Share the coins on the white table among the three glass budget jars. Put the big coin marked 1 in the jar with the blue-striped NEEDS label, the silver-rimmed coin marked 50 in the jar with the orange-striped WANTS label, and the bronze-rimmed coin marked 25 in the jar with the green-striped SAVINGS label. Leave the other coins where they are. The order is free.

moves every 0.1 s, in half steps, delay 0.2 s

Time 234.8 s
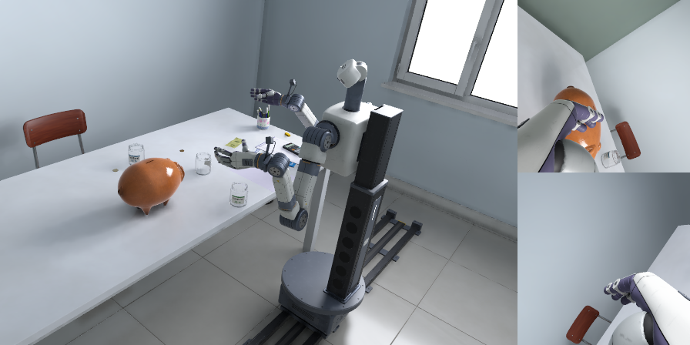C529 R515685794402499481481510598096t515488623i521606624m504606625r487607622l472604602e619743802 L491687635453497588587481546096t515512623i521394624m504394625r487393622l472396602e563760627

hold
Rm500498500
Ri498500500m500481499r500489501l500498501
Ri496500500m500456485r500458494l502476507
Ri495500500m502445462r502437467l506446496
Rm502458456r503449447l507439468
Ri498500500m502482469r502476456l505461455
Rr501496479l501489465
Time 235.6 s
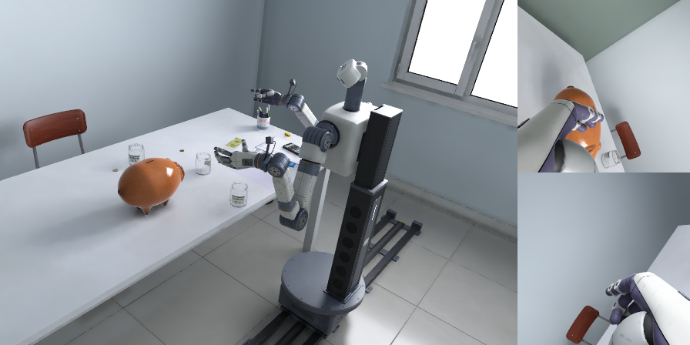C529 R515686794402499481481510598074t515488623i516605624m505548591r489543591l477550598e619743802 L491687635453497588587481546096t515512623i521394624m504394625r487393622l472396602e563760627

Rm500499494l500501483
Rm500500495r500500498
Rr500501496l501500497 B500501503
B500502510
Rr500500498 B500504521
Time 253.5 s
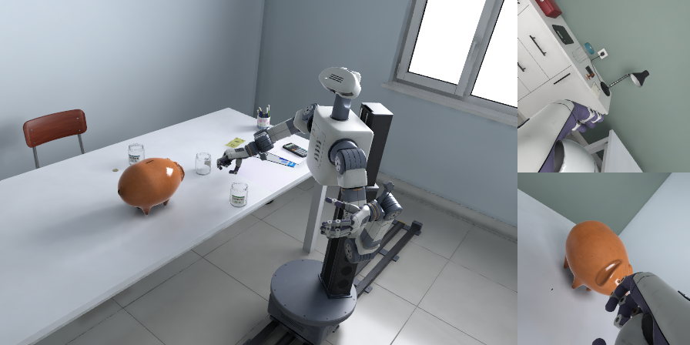C529 R484741681456589490413455480021t517521607i517572608m506543574r490540566l478539560e533736770 L572687531402497519520481596096t515512623i521394624m504394625r487393622l472396602e624760582

R418484535493510535500e512488526
R413488539494510534500e511492521
R410492544495510532500e511496516
R409494550495510527500e507496511
R411498554497512521500e503496507
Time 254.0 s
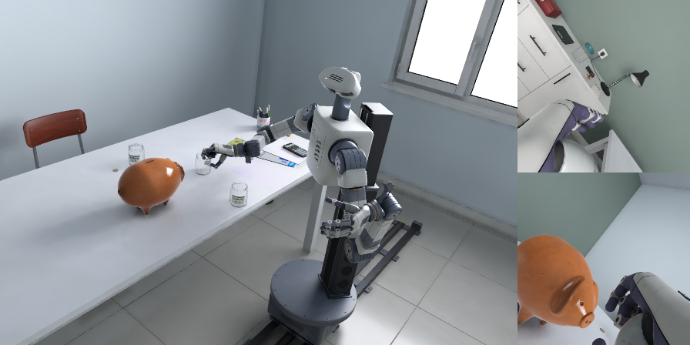C529 R459736691427568490433427490021t517521607i517572608m506543574r490540566l478539560e537734777 L572687531402497519520481596096t515512623i521394624m504394625r487393622l472396602e624760582

R413504559498512515500e500494504
R418508563498512511500e496492502
R422514567500512504500
R424520571500512496500
R431526575500512488500
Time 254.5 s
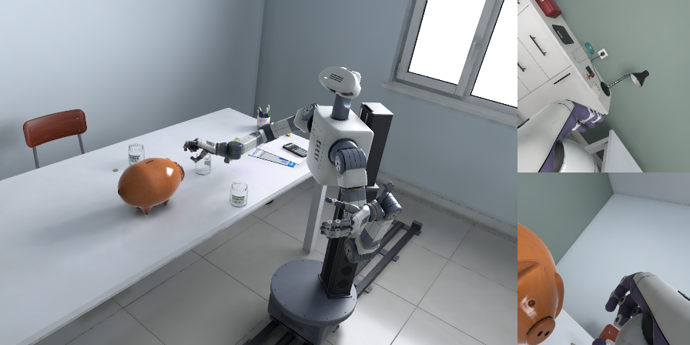C529 R438737706419558496442419498021t517521607i517572608m506543574r490540566l478539560e537732779 L572687531402497519520481596096t515512623i521394624m504394625r487393622l472396602e624760582

R436530578500512484500e488478509
R445536579500512477500e484470511
R450540582500512469500
R457542579497510466500
R467542571497510463500
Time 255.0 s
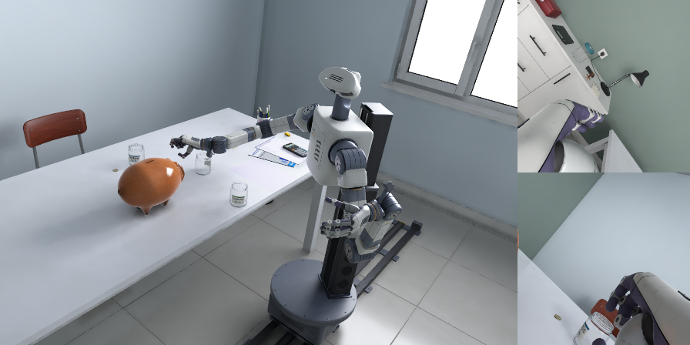C529 R420747729431572505428431505021t517521607i517572608m506543574r490540566l478539560e533726781 L572687531402497519520481596096t515512623i521394624m504394625r487393622l472396602e624760582

R472542565497510463500
R477542561495508462500
R483542555494506464500
R487540553494506464500
R490540548494506464500
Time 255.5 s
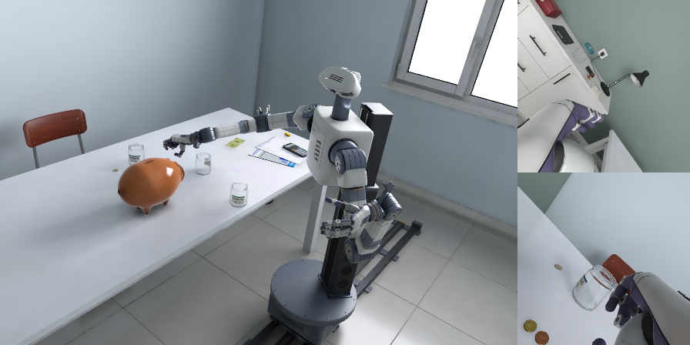C529 R413759747459591506410459514021t517521607i517572608m506543574r490540566l478539560e528719781 L572687531402497519520481596096t515512623i521394624m504394625r487393622l472396602e624760582

R492540544494506464500
R493538538493506465500
R495536532494506468500
R498532527496504476500
R499528521497502482500
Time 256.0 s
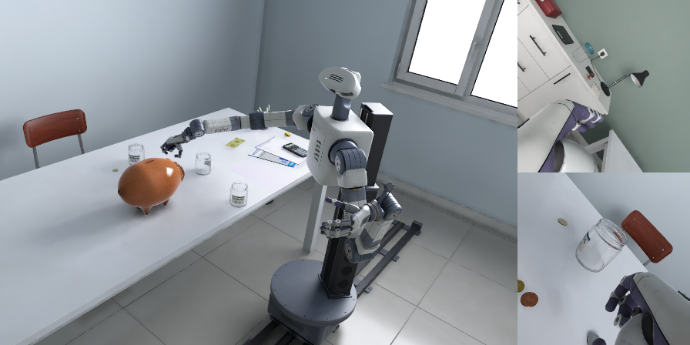C529 R412769757488599502403487520021t517521607i517572608m506543574r490540566l478539560e522715776 L572687531402497519520481596096t515512623i521394624m504394625r487393622l472396602e624760582

R501526517498502487500
R501524510
R500518507
R501508503500500500500
hold
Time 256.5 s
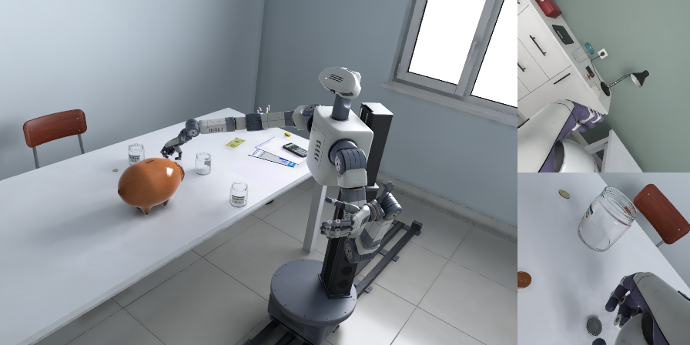C529 R413776761500600500402500522021t517521607i517572608m506543574r490540566l478539560e518715770 L572687531402497519520481596096t515512623i521394624m504394625r487393622l472396602e624760582

hold
hold
R500504500
R498508499
R498510499
R497510498
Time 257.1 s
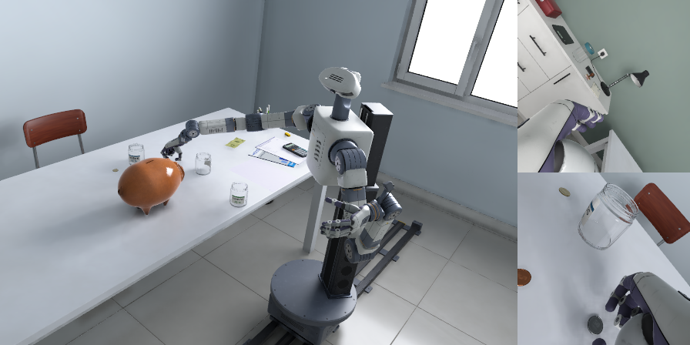C529 R413777762500600500402500522021t517521607i517572608m506543574r490540566l478539560e518716769 L572687531402497519520481596096t515512623i521394624m504394625r487393622l472396602e624760582

R498512499
R500512500
R502512501
R500512500
R500500500
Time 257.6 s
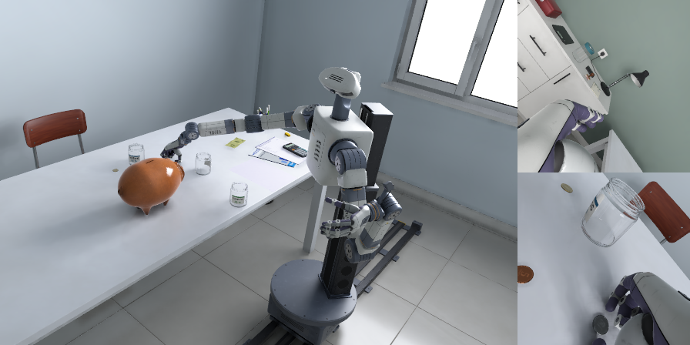C529 R413780761500600500402500522021t517521607i517572608m506543574r490540566l478539560e517717767 L572687531402497519520481596096t515512623i521394624m504394625r487393622l472396602e624760582

hold
Ri500501500
hold
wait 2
Rt500501500i500499500
Rt500505500i500495500
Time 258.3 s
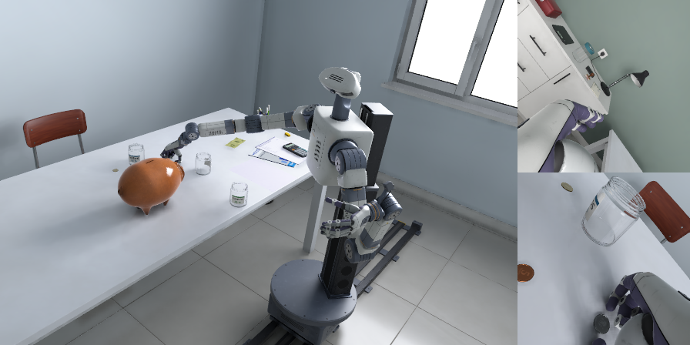C529 R413780761500600500402500522021t516521607i517572607m506543574r490540566l478539560e517717767 L572687531402497519520481596096t515512623i521394624m504394625r487393622l472396602e624760582

hold
Rt501504500i501495500
Ri501495500
Rt501501500i501495500
Rt500502500i500495500
Rt500503500i500495500
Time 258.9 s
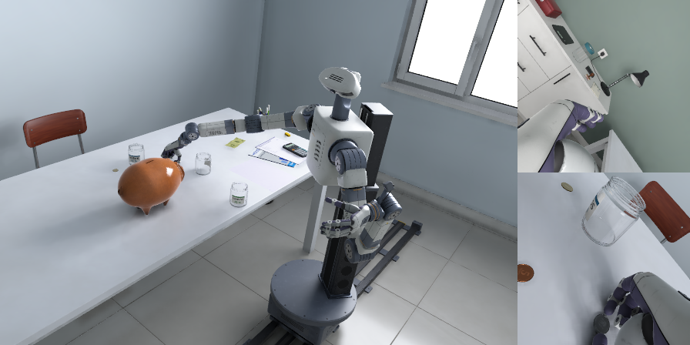C529 R413780761500600500402500522012t517527607i518564608m506543574r490540566l478539560e517717767 L572687531402497519520481596096t515512623i521394624m504394625r487393622l472396602e624760582

Rt500504500i500495500
Ri500498500
Rt500501499i500498499m500501500
Rt500503497i501496497m500500497r500500498l501500498
R500504500r500500497
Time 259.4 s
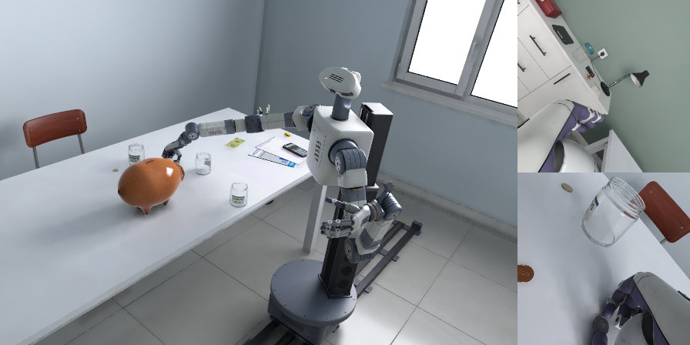C529 R413780761500600500402500522009t517529607i518561608m506543573r490540565l479539559e517717767 L572687531402497519520481596096t515512623i521394624m504394625r487393622l472396602e624760582

Rt500505498i501494498m500500497l501500497
Rt500506498i501493498m500500497r500500497
Ri501492497m500500497r500500497l500500498
Rm500500497r500500497l500500498
hold
Rm500500497r500500497l501501498
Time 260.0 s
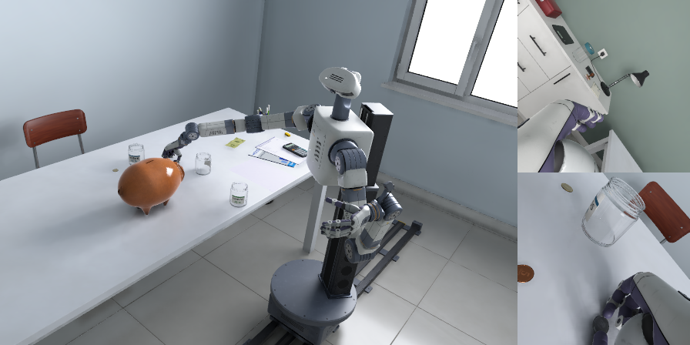C529 R413780761500600500402500522008t517529607i518562608m506543568r490540560l479539555e517717767 L572687531402497519520481596096t515512623i521394624m504394625r487393622l472396602e624760582

hold
Rm500500497l500501498
R500500500r500501498l500500498
R500492500
R499480502m500501499l500501499
R500464500501500505500r499501499
